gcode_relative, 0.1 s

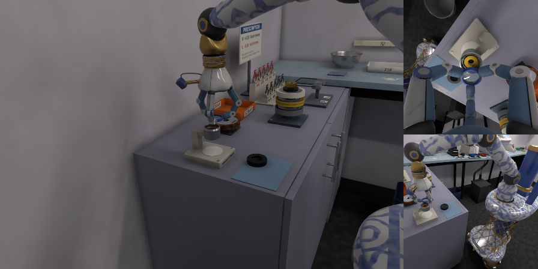R 610 -146 118, -1 1 -100, 24 -97 -1, 32, tips 0 -24 131, 22 12 131, -21 12 131. Base. Camera 247 488 410, 50 -76 -42, -85 -53 -5

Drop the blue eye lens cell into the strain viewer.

G91 G1 X2.2 Y1.9 Z-4.0 A0.0 B0.0 C0.0 S17.3
